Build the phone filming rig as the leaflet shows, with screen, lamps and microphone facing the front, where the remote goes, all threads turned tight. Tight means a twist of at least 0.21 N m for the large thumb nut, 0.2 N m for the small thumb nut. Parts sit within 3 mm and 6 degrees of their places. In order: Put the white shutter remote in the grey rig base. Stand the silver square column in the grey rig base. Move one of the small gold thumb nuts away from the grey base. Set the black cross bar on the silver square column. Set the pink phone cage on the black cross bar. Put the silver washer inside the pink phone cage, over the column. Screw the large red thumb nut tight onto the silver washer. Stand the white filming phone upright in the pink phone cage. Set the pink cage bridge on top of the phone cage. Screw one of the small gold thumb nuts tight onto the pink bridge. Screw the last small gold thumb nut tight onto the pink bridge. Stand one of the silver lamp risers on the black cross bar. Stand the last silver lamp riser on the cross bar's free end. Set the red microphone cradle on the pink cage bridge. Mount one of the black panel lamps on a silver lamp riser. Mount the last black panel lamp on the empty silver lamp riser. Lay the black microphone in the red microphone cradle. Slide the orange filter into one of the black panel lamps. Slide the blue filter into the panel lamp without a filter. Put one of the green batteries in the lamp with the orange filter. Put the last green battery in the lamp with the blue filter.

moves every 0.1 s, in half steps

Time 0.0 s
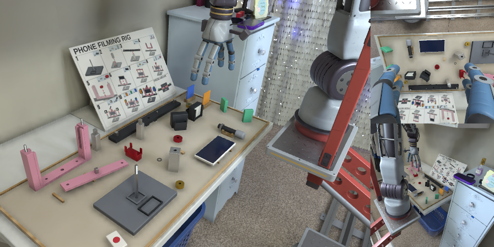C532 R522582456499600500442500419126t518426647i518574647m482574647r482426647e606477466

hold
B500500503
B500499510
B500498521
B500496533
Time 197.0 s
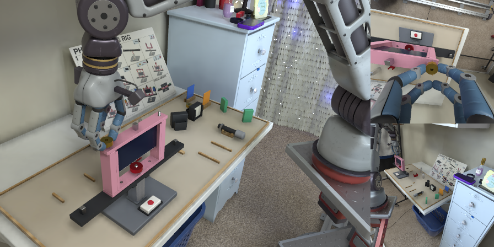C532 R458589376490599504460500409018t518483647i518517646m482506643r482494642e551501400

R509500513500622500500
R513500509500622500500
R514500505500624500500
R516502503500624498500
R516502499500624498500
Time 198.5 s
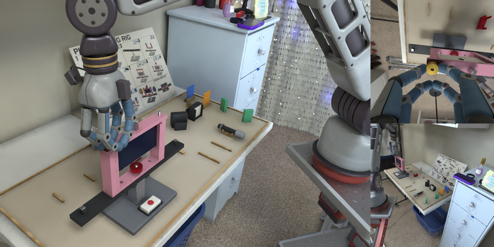C532 R466589371508600494555500584018t518484646i518518647m482506643r482494643e548503400

R487500487500624500500
R489500491500598500500
R494500496498552500500
hold
hold
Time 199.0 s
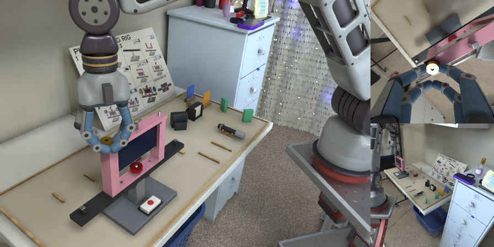C532 R464589370504599490591501542018t518484646i518518647m482506643r482494643e549503401

Rt500508497i499487495m500496498r500504498
Rt500503499i500495499m500499500r500501500
Rt500499500i500501500m500501500r500499500
hold
Rt500499500m500501500r500499500
Ri500501500m500501500r500499500
Rt500497500i500503500m500503500r500497500
Rt500494500i500506500m500510502r500490502
Rt500495500i500504500m500512503r500488503
Rt500498500i500501499m500511502r500489502
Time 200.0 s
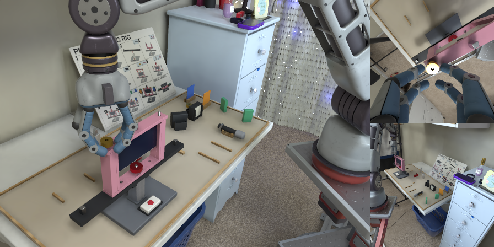C532 R464589370504599490590501543032t518477646i518525647m482516645r482484645e549503401

R500500500500492500500m500507501r500493501
R506498504500452500500i500499500m500504501r500496501
R509496509500408500500
R511496513500384500500
R509500513500378500500m500501500
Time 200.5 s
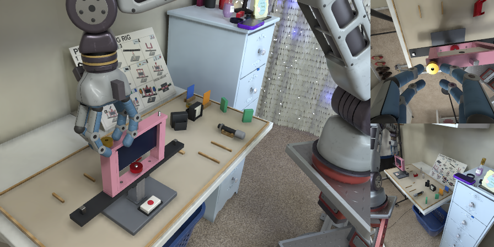C532 R465588371507599493566501575031t518477647i518524647m482523646r482477646e548503400

R507500515500378500500
R503500516500378500500
R499500516500378500500
R495500516500378500500
R491500513500378500500
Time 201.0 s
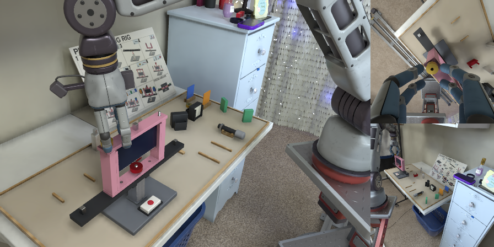C532 R466589375510599503466500594031t518477647i518524647m482523646r482477646e548504399

R489500513500378500500
R487500509500378500500
R485500507500378500500
R484500503500378500500
R484500501500380500500
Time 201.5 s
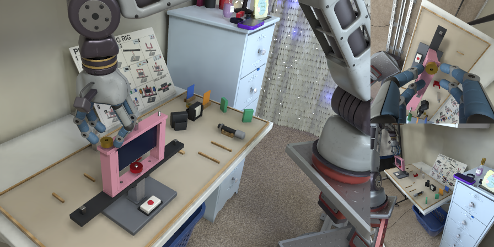C532 R462589378500599511400500506031t518477647i518524647m482523646r482477646e549503399

R484500497500380500500
R484500495500378500500
R487500491498378500500
R489498489498378500500
R493500485500378500500
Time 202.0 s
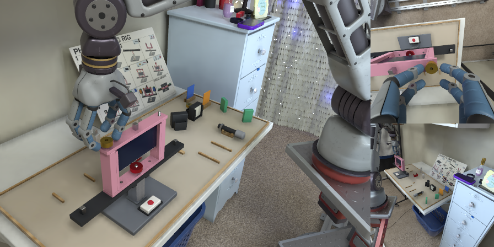C532 R459588376492599506437500422031t518477646i518524647m482523646r482477646e551501399

R495500484500378502500
R499500484500378500500
R501500484500378500500
R505500484500378500500
R509500487500378500500
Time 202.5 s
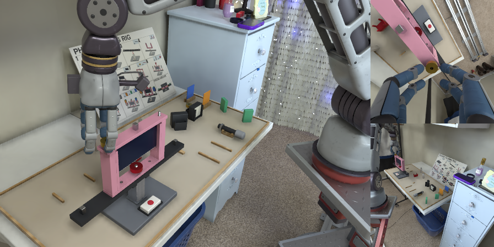C532 R458588372490599496537501407031t518477646i518524647m482523646r482477646e551501400

R511502489500378500500
R513506489500386500500
R508504495498426500500
R504502498500468500500
R500500500
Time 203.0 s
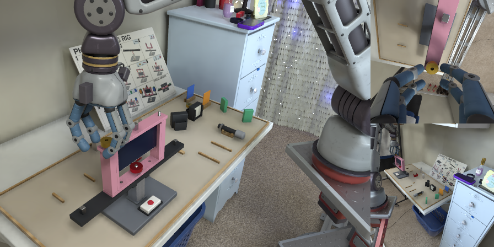C532 R461589370496599490595501467031t518477646i518524647m482523646r482477646e551501401

R500500498500500500500
hold
Rt500503500i500496500m500497500r500503500
Rt500505500i500495500m500496500r500505500
Rt500505500i500495500m500496500
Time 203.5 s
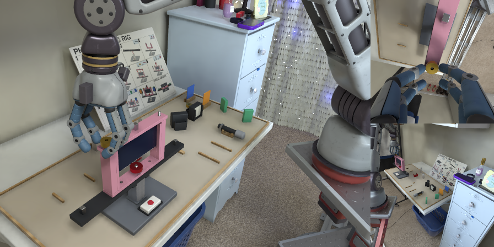C532 R461589370496599490595501467024t518480646i518520647m482521646r482480646e551501401

Rt500505500i500495500m500496500r500505500
Rt500505500i500495500m500496500r500505500
Rt500499500i500499499m500496500
Rt500504499i500494498m500497499r500503499
Rt500509496i500486495m500490496r500509496
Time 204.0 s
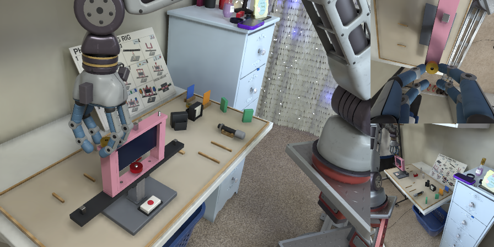C532 R461589370496599490595501467020t518482647i518518647m482515646r482486646e551501401

Rt500515494i500480492m500484493r500516493
Ri500479491m500486494r500515493
R498500502500524500500t500515494i500478491m500491496r500510496
R492500505500570500500i500479492m500493497r500507497
R489500509500606500500i500480492
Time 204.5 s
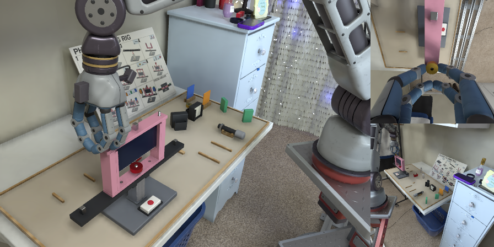C532 R459589370493599492581501441018t518483646i518517647m482507642r482495642e551501401

R489500511500620500500t500514494
R493500513500622500500t500513495i500481493m500494498r500506498
R495500516500622500500
R499500516500622500500i500482493m500495498r500505497
R501500514500622498500t501513495r500505497
